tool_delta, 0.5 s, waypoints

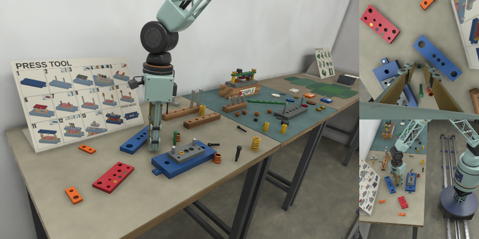R -47 409 689, 0 100 0, -20 0 98, 33. Base. Camera 1292, 4 42 91, 99 -10 0

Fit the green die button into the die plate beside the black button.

R500500500500500500475 B500500500
